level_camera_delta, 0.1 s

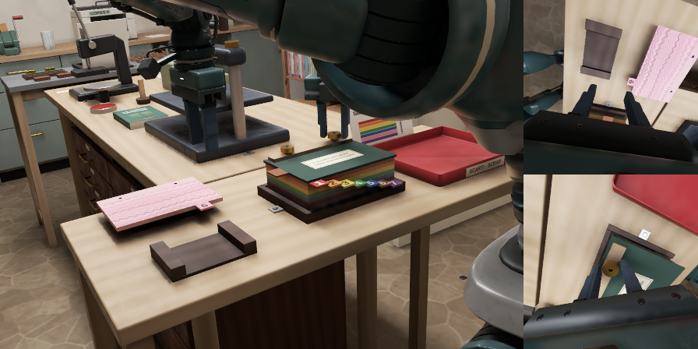R 130 317 1081, 0 100 2, 92 1 -40, 35. L -116 242 836, 0 100 0, -52 0 85, 50. Base. Camera 423, -3 35 94, 100 8 0

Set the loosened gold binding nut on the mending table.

R500500500499548501500 L500500500 B500500500
